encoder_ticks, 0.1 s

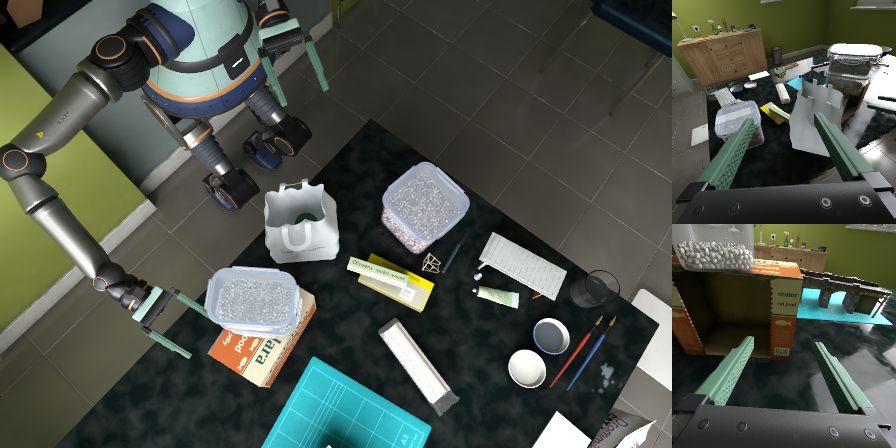R joints 92 87 -121 80 -146 -19 55, 544 -548 831, 94 15 -30, 16 -99 0, 80. L joints 128 21 -92 125 56 -73 -86, 430 -53 1088, 84 -39 -37, -43 -91 0, 80. Torso joints 212. Camera 838 -451 1841, -22 28 -94, 76 64 1
3099,3041,675,2959,390,1826,2669,80,3504,2284,998,3471,2682,1223,1072,80,212

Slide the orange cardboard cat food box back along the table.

3086,3123,693,3013,412,1779,2613,80,3504,2284,998,3471,2681,1222,1072,80,212
